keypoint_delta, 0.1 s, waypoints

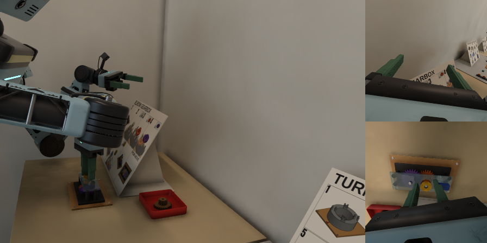R -276 361 902, 0 100 0, -67 0 74, 36. L -184 79 1153, 96 6 -28, -28 18 -94, 110. Base. Camera 428, 1 19 98, 100 -7 0

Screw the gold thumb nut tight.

R500485500527500471473500529 L500500500 B500500500
